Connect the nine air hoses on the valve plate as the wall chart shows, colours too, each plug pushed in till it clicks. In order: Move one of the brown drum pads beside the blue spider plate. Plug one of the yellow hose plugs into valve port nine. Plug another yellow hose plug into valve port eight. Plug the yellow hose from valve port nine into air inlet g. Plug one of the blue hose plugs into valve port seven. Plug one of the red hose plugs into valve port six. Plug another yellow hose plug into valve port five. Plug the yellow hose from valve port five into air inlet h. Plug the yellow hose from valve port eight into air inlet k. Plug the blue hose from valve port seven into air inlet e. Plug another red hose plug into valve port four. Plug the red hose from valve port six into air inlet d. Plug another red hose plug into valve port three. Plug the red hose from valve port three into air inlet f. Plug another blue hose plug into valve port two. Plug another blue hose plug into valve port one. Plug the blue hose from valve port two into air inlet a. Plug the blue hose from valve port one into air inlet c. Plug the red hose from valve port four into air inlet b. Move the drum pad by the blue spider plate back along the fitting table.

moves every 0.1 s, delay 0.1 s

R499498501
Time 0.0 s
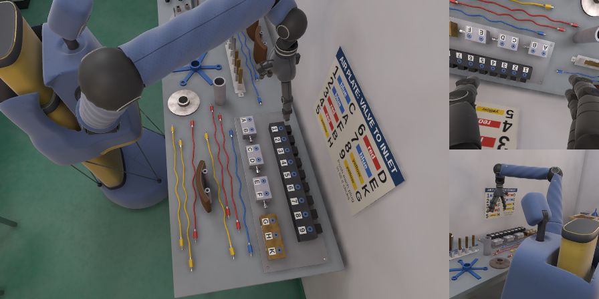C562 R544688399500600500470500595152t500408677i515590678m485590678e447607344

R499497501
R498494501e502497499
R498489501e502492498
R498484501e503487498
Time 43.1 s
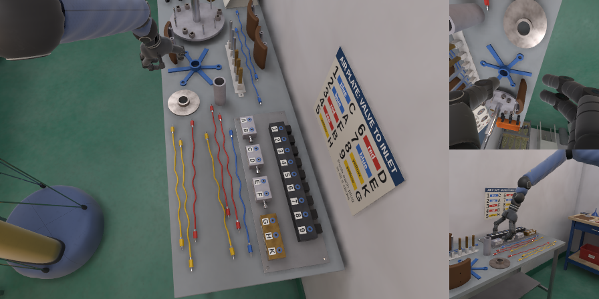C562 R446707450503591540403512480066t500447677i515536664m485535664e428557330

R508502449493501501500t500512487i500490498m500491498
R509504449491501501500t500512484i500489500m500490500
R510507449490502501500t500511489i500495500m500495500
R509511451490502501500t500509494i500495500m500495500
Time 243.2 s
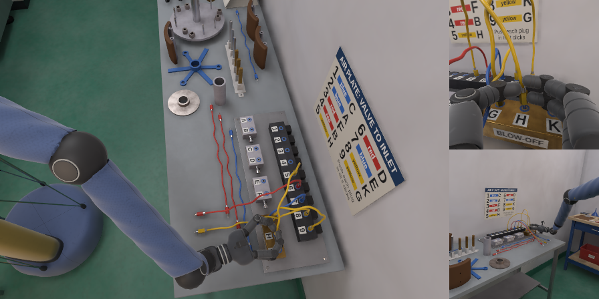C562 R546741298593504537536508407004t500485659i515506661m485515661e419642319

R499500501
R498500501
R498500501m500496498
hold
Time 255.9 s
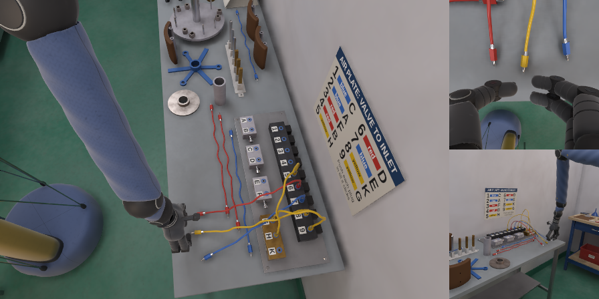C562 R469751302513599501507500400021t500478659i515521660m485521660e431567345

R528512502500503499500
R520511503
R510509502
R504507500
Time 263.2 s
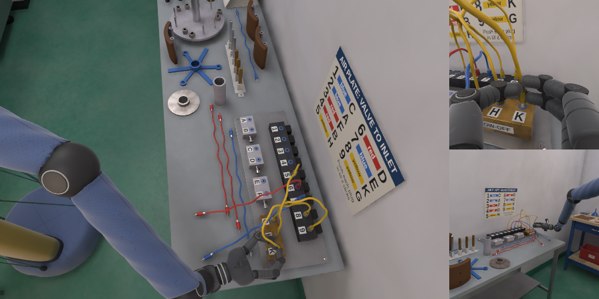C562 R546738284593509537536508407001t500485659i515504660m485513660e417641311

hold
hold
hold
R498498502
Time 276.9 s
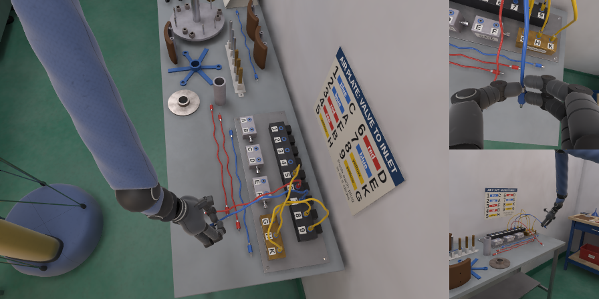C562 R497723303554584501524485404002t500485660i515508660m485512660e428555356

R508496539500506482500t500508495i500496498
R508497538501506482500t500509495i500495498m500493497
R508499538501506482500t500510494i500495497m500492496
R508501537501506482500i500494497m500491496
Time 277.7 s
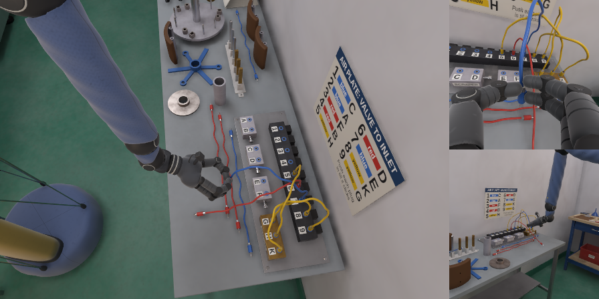C562 R506721337588546489497483402001t500485660i515507659m485511660e430561349

R515512530503505481500
R520518523503504481500
R525522514503504482500
R528525504503504485500
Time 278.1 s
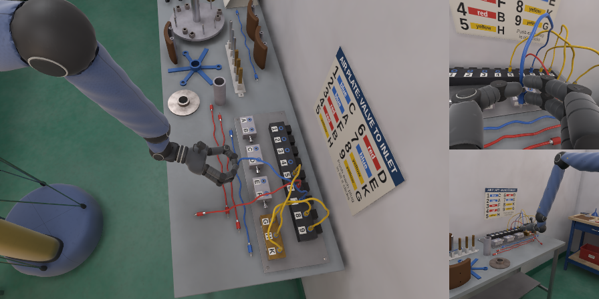C562 R514726350596521484486490401001t500485660i515507659m485511660e432585342

R530525496503503488500
R529519491501502492500
R528511491501500496500
R525506492
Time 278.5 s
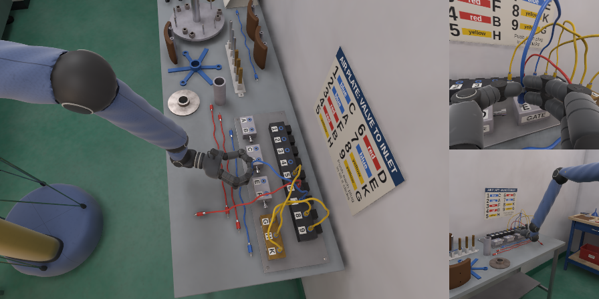C562 R528736350598504480480496402001t500485660i515507659m485511660e432608341

R521503493
R512502495500500500500
hold
Rt500510494
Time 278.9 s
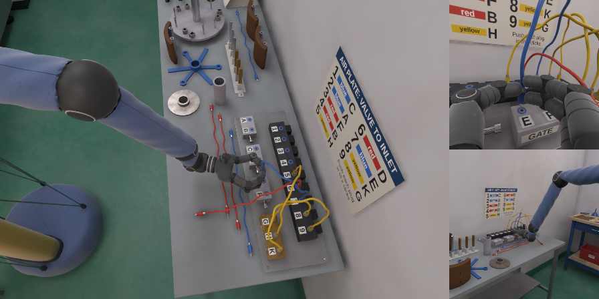C562 R537738348598502480480497402001t500485660i515507659m485511660e431613341

Rt500507496i500497499m500494498
Ri500498499m500495498
hold
R499498498t500507496
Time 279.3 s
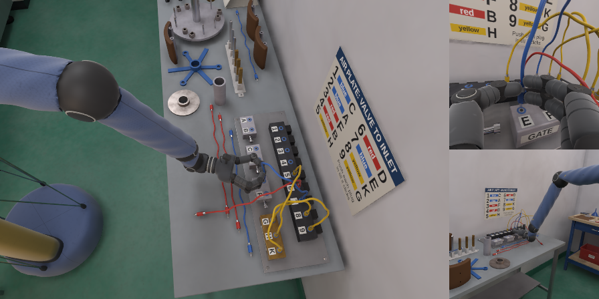C562 R537738348598503480480497402002t500485660i515507660m485511660e431613341

R499498497
hold
hold
hold
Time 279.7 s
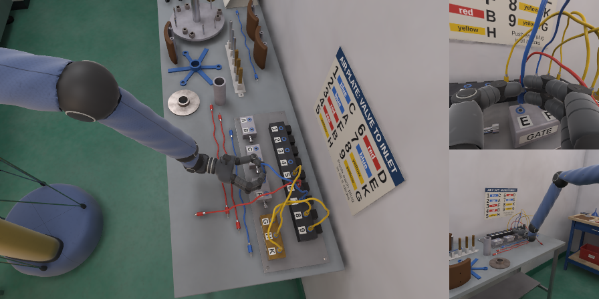C562 R537738347598503480480497402002t500485660i515507660m485511660e431613341

R499499499500500501500
R500501498500500503500
R500502498500500503500
R500502499499500503500
R501502499
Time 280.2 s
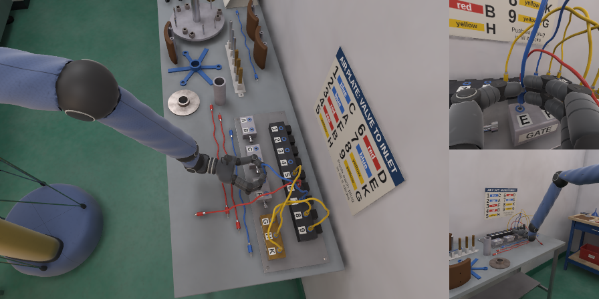C562 R538740347598506480480496402002t500485660i515508660m485511660e431613341

R501501499
R500501499
R500501499i500497498
Rt500508495i500496498m500494497
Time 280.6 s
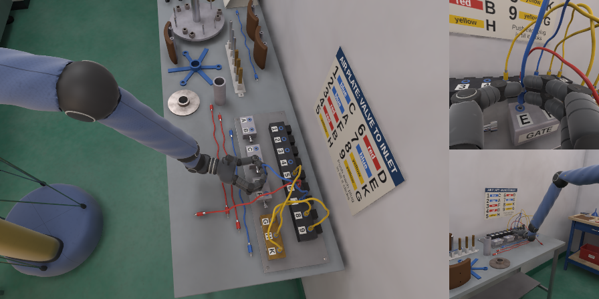C562 R539741347598507480480495402002t500485660i515508660m485511660e431613341

R499502499t500509494i500495497m500493497
R499503499t500510494m500492497
R498504499t500511493i500494496m500492496
R498505499i500493496m500491496
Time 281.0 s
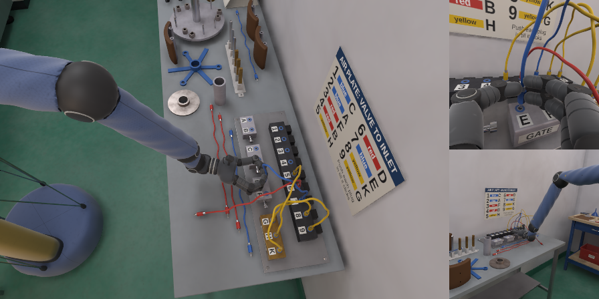C562 R539741347598507480480495402002t500485660i515507660m485511660e431614341

R498506499t500512493
hold
hold
hold
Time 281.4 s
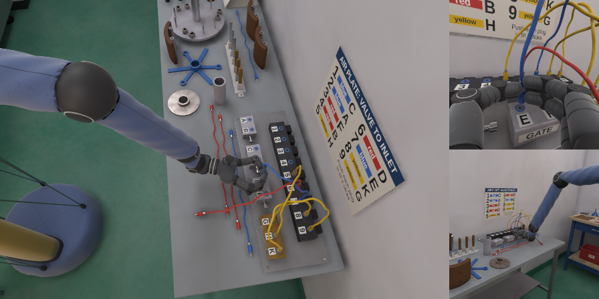C562 R539741347598507480480495402001t500486660i515507659m485511660e431614341

R497502499
R496498499
R496494499
R496491499
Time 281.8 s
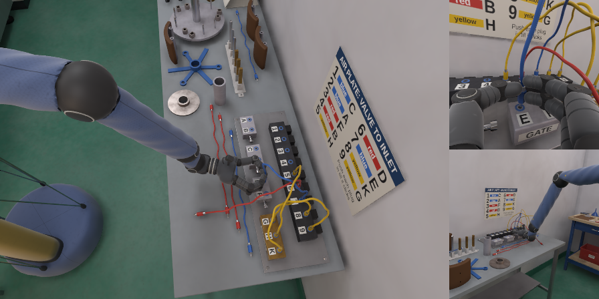C562 R538741347598507480480495402001t500486660i515507659m485511660e431614341

R497491499
Rt500509494i500496498m500493497
Rt500508495
Rt500507496i500498499m500494498
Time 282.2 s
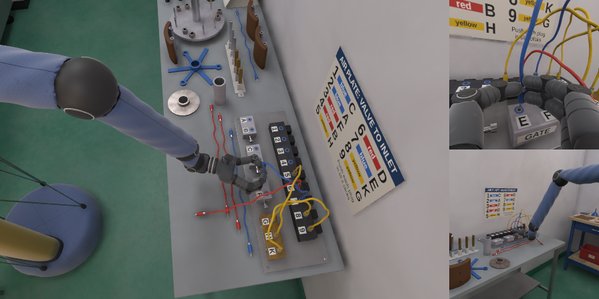C562 R538739347598507480480495402001t500486661i515507659m485511661e431611341

hold
hold
hold
R498498500
hold
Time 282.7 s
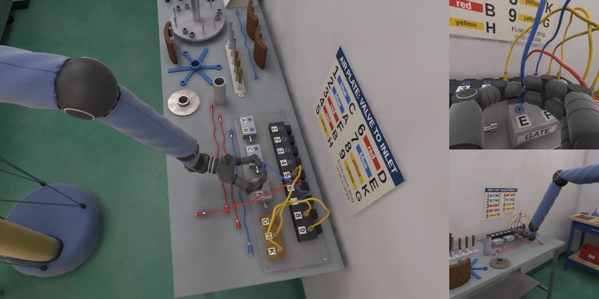C562 R538739347598507480480495402002t500485661i515507660m485511661e431611341

hold
hold
R498501500501500500500
R498503500
R499502499
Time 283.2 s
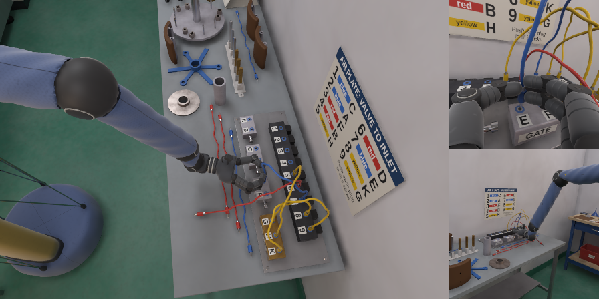C562 R538739347598507480480495402002t500485661i515507660m485511661e431612341

R500501499
R501500499
R500500499
R500500499
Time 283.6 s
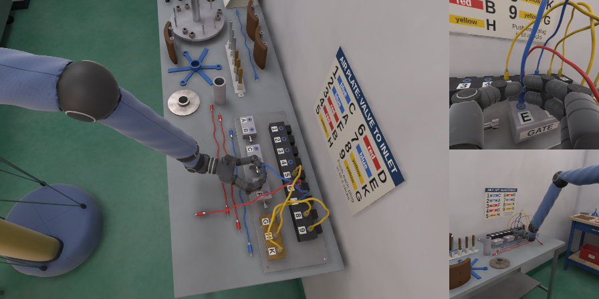C562 R538741347598507480480495402002t500485661i515508660m485511661e431613341

R500501499t500507495i500496498m500494497
Rt500508495m500493497
R500501499t500509494i500495498
R500502499t500510493i500494497m500492496
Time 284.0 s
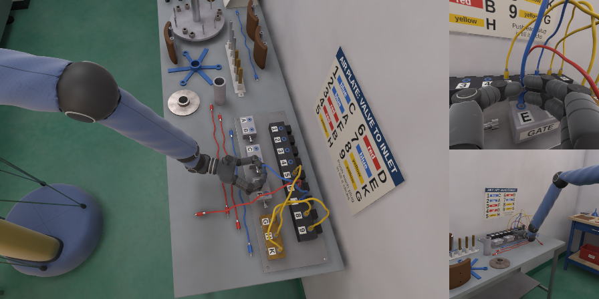C562 R538742347598507480480495402002t500485661i515508660m485511661e431614341

R499502499t500511493m500491496
R499502499t500512492i500493496
hold
hold
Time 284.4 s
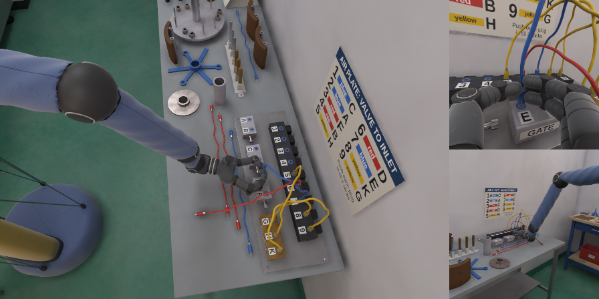C562 R538742347598508480480495402001t500485661i515506660m485511660e431615341

Rm500490496
Rt500514491i500492495m500489495
R499501499500500500500t500519486i500488492m500484491
R498504499t500521485i500487491m500483491
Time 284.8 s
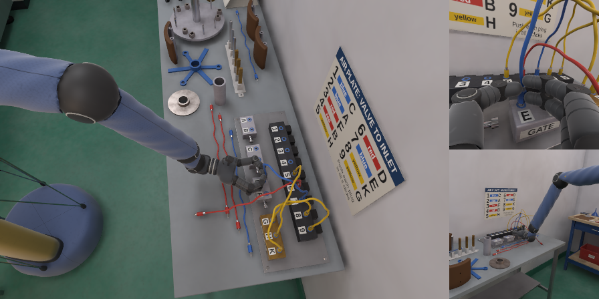C562 R538743347598508480480495402001t500485661i515506660m485511660e431615341

R498506499500500501500
R497509499500500502500i500488492
R497510499500500503500
R496512499
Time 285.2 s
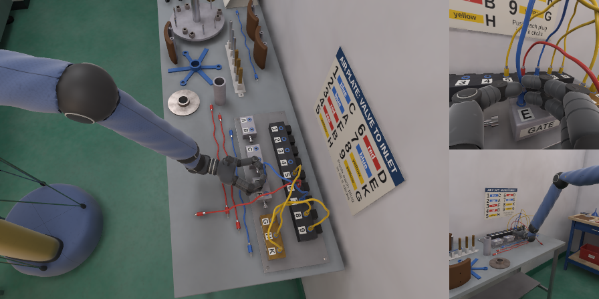C562 R538744347597510480481495402000t500486661i515505659m485511660e431616341

hold
hold
R498503499500500499500
R499498499500500497500
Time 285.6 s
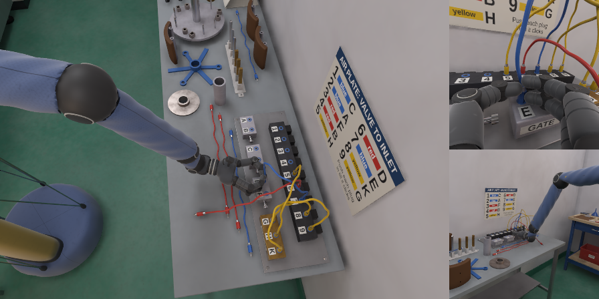C562 R538744347598510480481495402000t500486661i515505659m485511660e431616341

R499497499
hold
R499498499t500514490i500495495m500489494
R499500499t500502495i500507499m500500498
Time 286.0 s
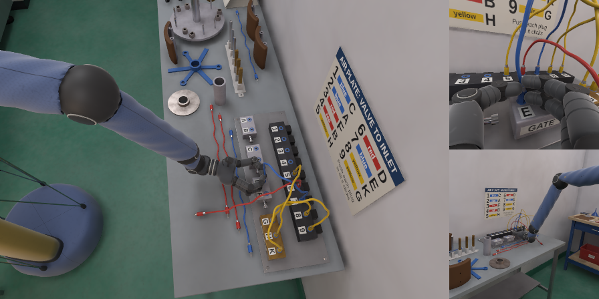C562 R538744347598508480480496402000t500486661i515505659m485511660e431616341

Rt500493499i500515501m500508500
Rt500491499i500514501m500510500
Rt500491499i500512501m500510501
R498498499t500496499i500505500m500504500
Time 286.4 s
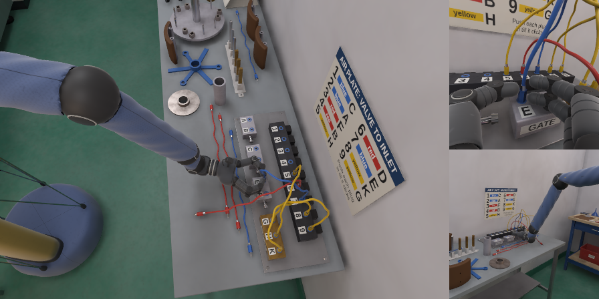C562 R538745347598508480480496402017t500479659i515518660m485519660e431617341

R492497500t500500499i500501500
R486496502t500501500
R478495503500500502500
R470493504501500506500
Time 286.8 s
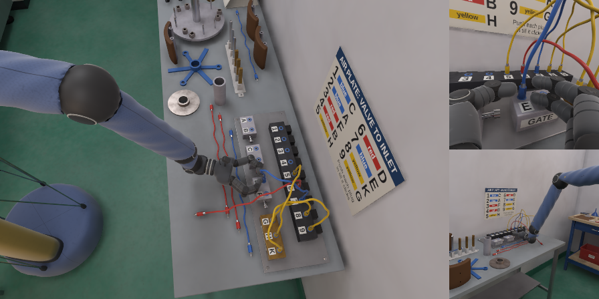C562 R534745348598508480481496402021t500477658i515521660m485521660e431616341

R465486505502501510500
R465482505503501512500
R478487503502501509500
R492495500
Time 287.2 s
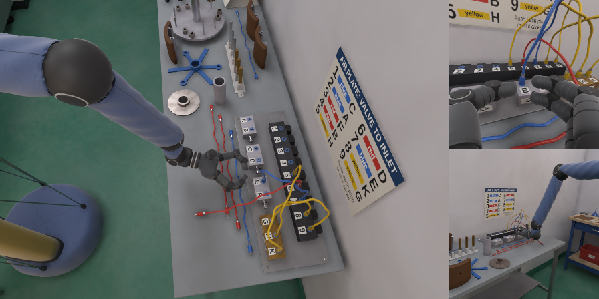C562 R520740350596523481482496402021t500477658i515521660m485521660e432600341

hold
hold
hold
hold
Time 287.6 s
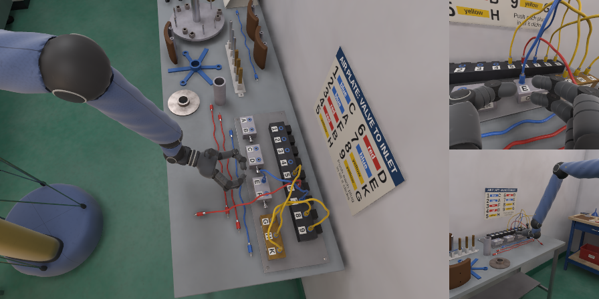C562 R520740350595525480481496402021t500477658i515521660m485521660e433598342

R498497500
R498497500
hold
hold
R488490504506505505500
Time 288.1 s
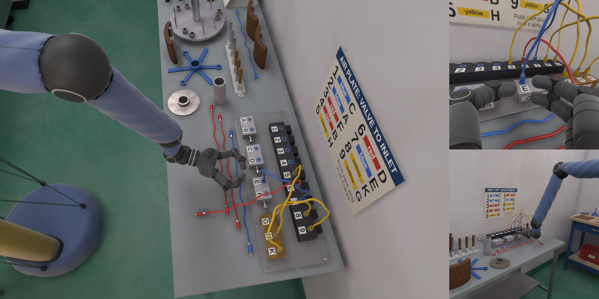C562 R520739351595524480481496402021t500477658i515521660m485521660e433598342

R477481510511509510500
R476478518513511512500
R479483525514512513500
R483486530514513513500
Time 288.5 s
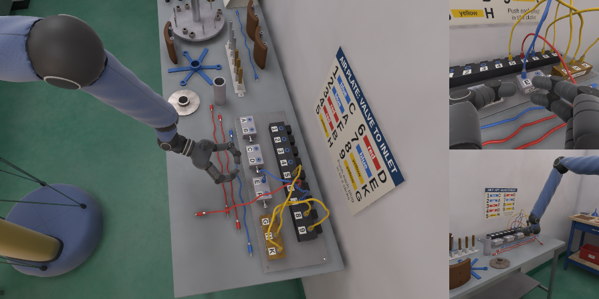C562 R512734355589538476471506404021t500478658i515521660m485521660e433587342

R486488533514512513500
R487489536514512512500e498490494
R486490537514512513500e498493492
R486491538515512513500
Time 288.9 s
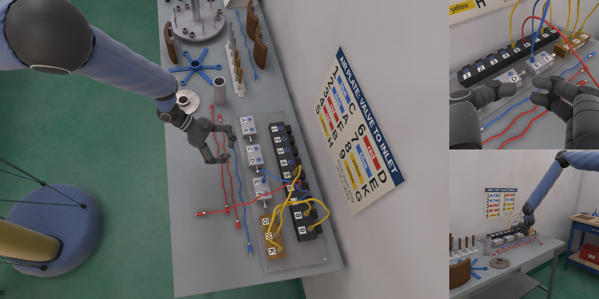C562 R505730372573562472450520416021t500478658i515521660m485521660e432578340

R487492537515512513500
R488494538514511513500
R488497537514511513500
R488500537514512512500
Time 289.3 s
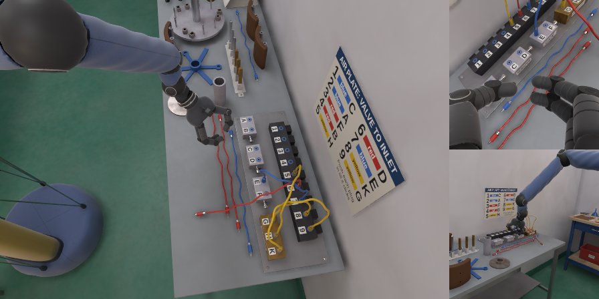C562 R500728387558578475435526429021t500478658i515521660m485521660e431576339

R488502537513512513500
R488504536513512513500
R488507536513513513500
R489509536513513513500
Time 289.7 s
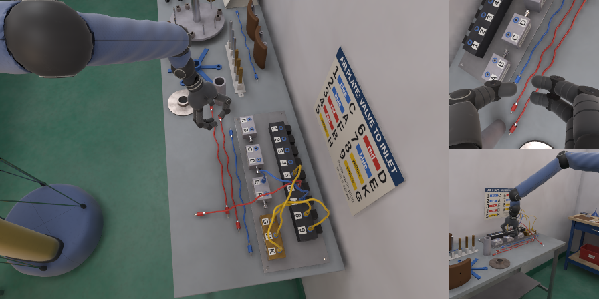C562 R495730403538591484418525448021t500478658i515521660m485521660e432580339

R489511535512513513500
R489513534512513513500
R489516534512512513500
R492520531511511512500
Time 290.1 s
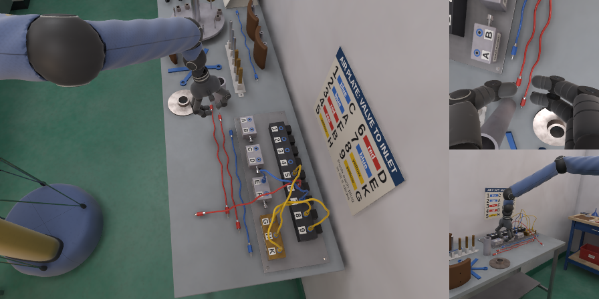C562 R490736420517598496406515470021t500478658i515521660m485521660e433590343

R494524526509510511500
R495525520506508508500
R496523514503504505500
R498512507502502502500
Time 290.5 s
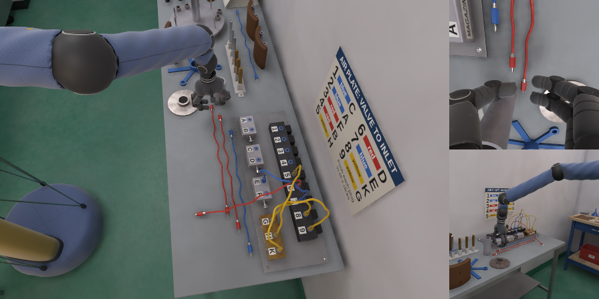C562 R487747432501600507401502486021t500478658i515521660m485521660e433602349

R499502501
hold
hold
hold
